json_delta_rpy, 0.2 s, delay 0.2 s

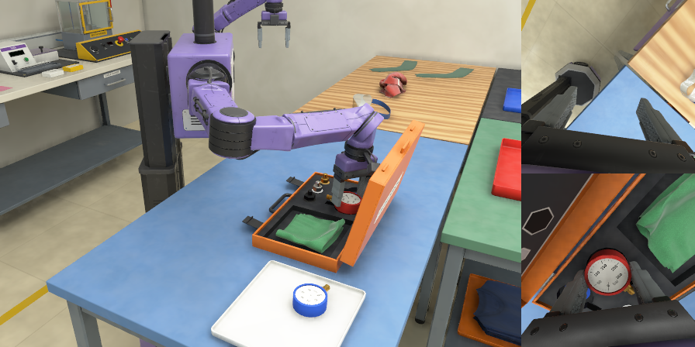R 432 -383 56, -7 4 -100, -92 -40 5, 66. L 279 420 292, 0 0 -100, 100 0 0, 94. Base. Camera 175 -1412 643, 3 89 -45, 100 -3 0

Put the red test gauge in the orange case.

{"right": {"position": {"x": -0.8, "y": 0.3, "z": -3.7}, "rotation": {"roll": -0.8, "pitch": -2.0, "yaw": 0.0}, "grip": 0.59}}
